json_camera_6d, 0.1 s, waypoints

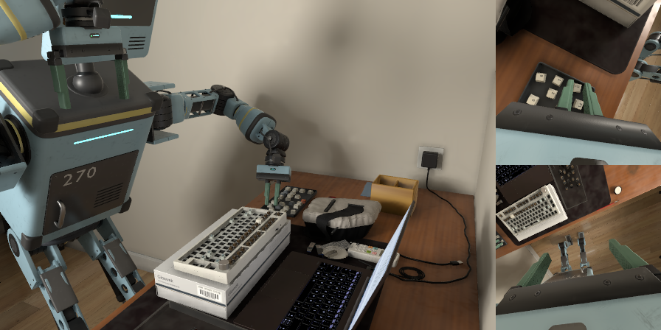R -278 -125 735, 3 95 31, -61 26 -75, 110. L 79 123 1335, -9 98 -19, -97 -5 23, 19. Base. Camera 1319, -2 -95 -31
{"right": {"position": [-0.278, -0.125, 0.735], "rotation": [0.791, 0.164, -0.589, -0.610, 0.263, -0.747], "gripper": 0.110}, "left": {"position": [0.079, 0.123, 1.335], "rotation": [-0.213, -0.204, -0.956, -0.973, -0.049, 0.227], "gripper": 0.019}, "base": [0.000, 0.000, 0.000]}

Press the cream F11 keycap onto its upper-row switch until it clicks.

{"right": {"position": [-0.279, -0.125, 0.735], "rotation": [0.792, 0.170, -0.587, -0.611, 0.261, -0.748], "gripper": 0.110}, "left": {"position": [0.079, 0.133, 1.338], "rotation": [-0.221, -0.204, -0.954, -0.970, -0.051, 0.236], "gripper": 0.019}, "base": [0.000, -0.001, 0.000]}
